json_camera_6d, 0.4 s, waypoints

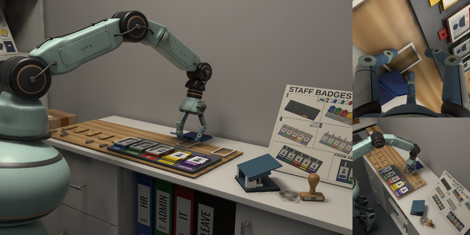R 38 73 1577, -20 98 -2, -98 -19 9, 66, tips 0 -41 147, 35 21 146, -36 21 146. Base. Camera 477, 2 -97 -23
{"arm": {"position": [0.038, 0.073, 1.577], "rotation": [-0.085, -0.036, -0.996, -0.977, -0.195, 0.090], "gripper": 0.066, "thumb": [0.000, -0.041, 0.147], "index": [0.035, 0.021, 0.146], "middle": [-0.036, 0.021, 0.146]}, "base": [0.000, 0.000, 0.000]}

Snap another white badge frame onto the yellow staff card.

{"arm": {"position": [0.038, 0.083, 1.579], "rotation": [-0.085, -0.036, -0.996, -0.977, -0.194, 0.090], "gripper": 0.067, "thumb": [0.000, -0.041, 0.146], "index": [0.035, 0.021, 0.147], "middle": [-0.036, 0.021, 0.146]}, "base": [0.000, 0.000, 0.000]}
